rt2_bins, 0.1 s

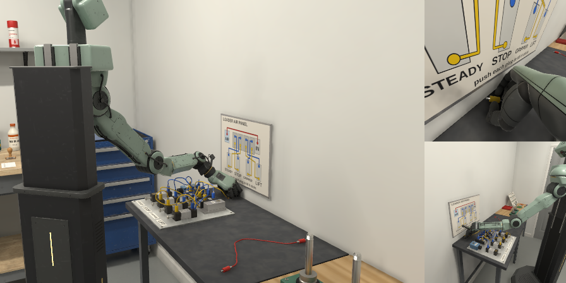R 752 -373 -10, 45 -18 -87, -36 -93 0, 8, tips 23 37 128, 24 76 130, 8 52 89, -14 48 79. Base. Camera -1187 -768 651, 95 24 -19, 25 -97 0

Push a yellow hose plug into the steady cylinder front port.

0 128 128 128 128 128 128 243 128 129 127 129 126 127 128 129 127 127 128 127 128 128 128
